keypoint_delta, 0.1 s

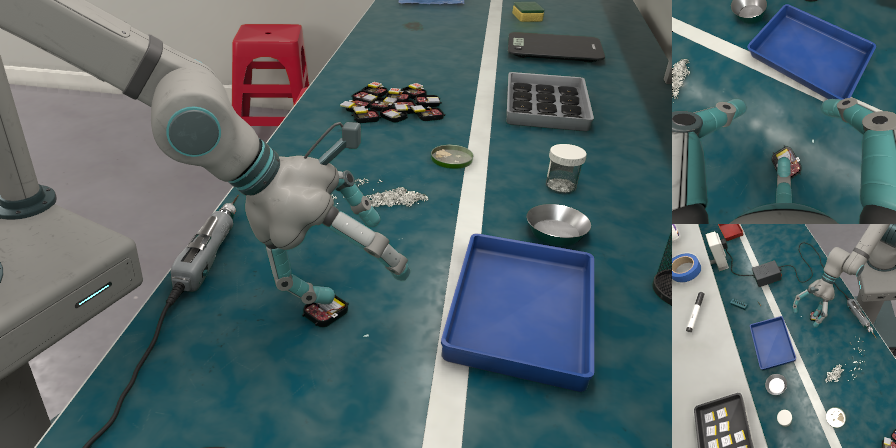R 31 478 656, 64 75 15, -16 32 -93, 116, tips 0 -68 179, 59 34 178, -58 34 179. Camera 554, 0 54 84, 100 0 0

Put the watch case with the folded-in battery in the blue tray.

R501491500485519483491499511t500503500i489494500m510494500
